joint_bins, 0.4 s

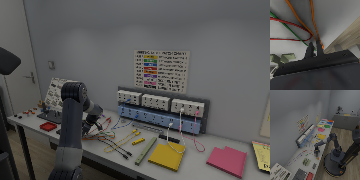R joints -23 32 91 36 65 -114, 405 274 19, -24 47 -85, -88 -48 -2, 13. Torso joints 337. Base. Camera -263 -494 640, 85 44 -29, 46 -89 -1

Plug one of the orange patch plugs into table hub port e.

128 129 127 128 129 129 0 128 128 128 128
